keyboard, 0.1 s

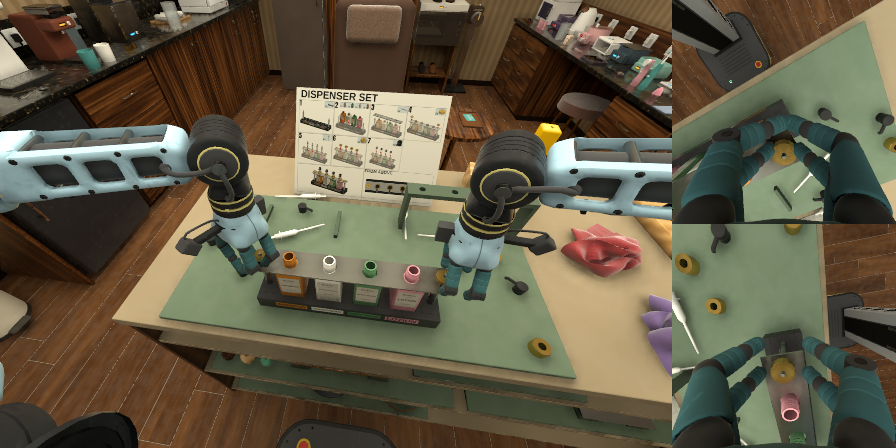R 208 392 229, 9 100 -3, -29 0 -96, 38, tips 19 -27 131, 19 27 131, -19 28 131, -19 -28 131. L -155 395 262, -6 100 -7, -80 0 60, 0, tips 19 8 126, 19 -2 124, -19 -17 130, -19 17 130. Base. Camera 546, 0 74 67, 100 0 0

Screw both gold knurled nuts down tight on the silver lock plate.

L> ring 0 1 2
